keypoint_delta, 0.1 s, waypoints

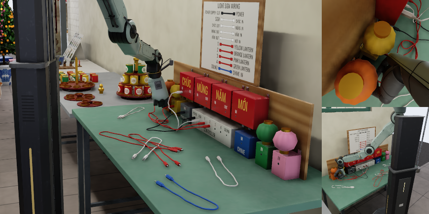R 12 507 2185, -2 74 67, 29 64 -71, 0, tips 22 43 129, 25 67 132, 8 54 76, -14 52 67. Base. Camera 546, 0 23 97, 100 -2 0

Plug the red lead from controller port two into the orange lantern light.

R498500501497496502500502496t500496500i500503500m500500500r500500500 B500500500
